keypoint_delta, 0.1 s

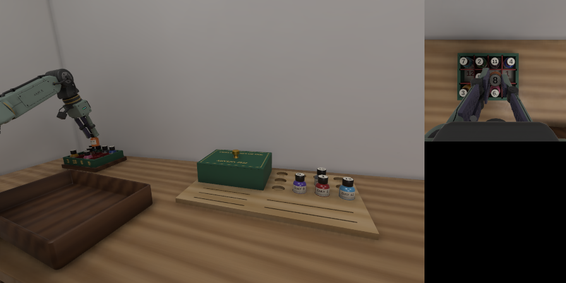R -545 141 911, 15 93 34, 92 0 -39, 22. Base. Camera 293, -1 23 97, 100 6 0

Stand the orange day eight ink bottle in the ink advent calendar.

R500503500508501498490501505
